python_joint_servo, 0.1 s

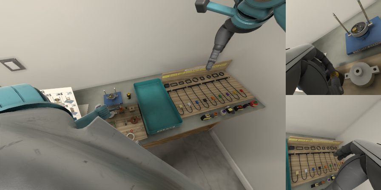R joints 90 5 -62 94 51 -112 73, 458 22 577, 0 0 -100, 100 0 0, 96, tips 15 -12 123, 21 106 124, 4 106 125. L joints -27 29 -2 104 -15 -75 96, 228 462 92, 1 4 -100, -25 -97 -4, 3, tips 18 -33 106, 19 -59 108, 7 -44 65. Torso joints 591. Base. Camera 75 41 781, 51 33 -79, 55 -84 0
right.servo_j([1.569, 0.082, -1.091, 1.648, 0.897, -1.948, 1.269])
right.gripper.move(0.096)
right.move_thumb(0.015, -0.012, 0.123)
right.move_index(0.021, 0.106, 0.124)
right.move_middle(0.004, 0.106, 0.125)
left.servo_j([-0.467, 0.507, -0.042, 1.814, -0.269, -1.304, 1.678])
left.gripper.move(0.003)
left.move_thumb(0.018, -0.033, 0.106)
left.move_index(0.019, -0.059, 0.108)
left.move_middle(0.007, -0.044, 0.065)
torso.move(0.591)
base.move(0.000, 0.000, 0.000)

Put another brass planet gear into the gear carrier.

left.servo_j([-0.382, 0.601, -0.027, 1.783, -0.152, -1.273, 1.559])
left.gripper.move(0.000)
left.move_thumb(0.018, -0.034, 0.104)
left.move_index(0.019, -0.055, 0.106)
